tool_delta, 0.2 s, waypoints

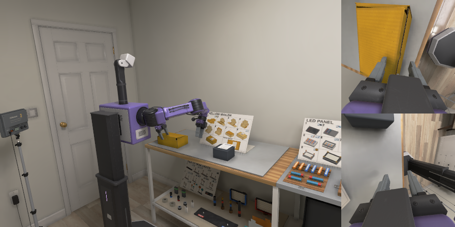R 189 509 1578, -26 89 -37, -51 -45 -73, 51. L -87 552 1769, 29 94 16, -62 32 -71, 62. Base. Camera 655, -1 20 98, 100 6 0

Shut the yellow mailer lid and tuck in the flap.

R500500500500500500500 L500507511495500499499 B500500500
